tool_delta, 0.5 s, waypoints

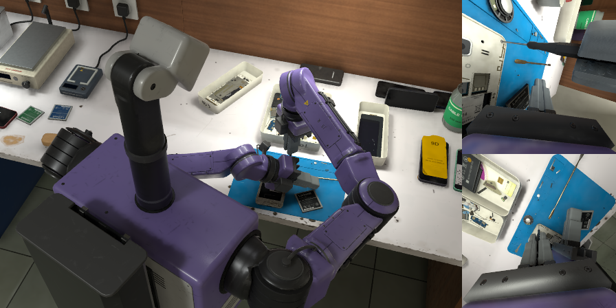R 154 1071 971, 0 100 0, 44 0 -90, 7. L 212 1132 902, 88 47 7, 47 -88 -5, 0. Base. Camera 1165, 0 75 66, 100 0 0

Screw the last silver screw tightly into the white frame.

R501498505500499649493 L500500500 B500500500
